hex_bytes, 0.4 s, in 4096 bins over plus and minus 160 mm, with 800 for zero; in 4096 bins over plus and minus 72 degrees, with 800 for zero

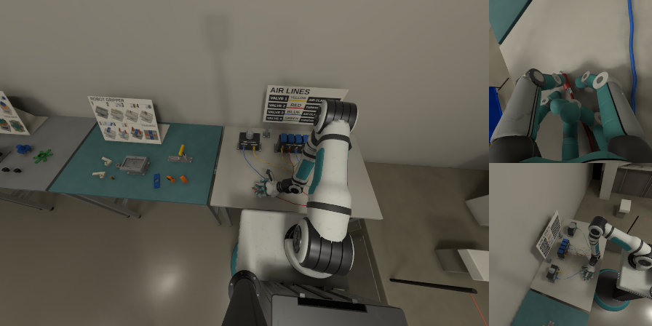R 86 930 370, -70 69 19, 67 72 -18, 29, tips 0 -27 147, 23 -6 147, -10 -14 110, 13 -19 86, -23 -6 148. Base. Camera 940, 0 86 51, 100 0 0

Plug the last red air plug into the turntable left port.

804818810800800800CE88008008007F17C18008008008008008008007EA7DB7E7800800800
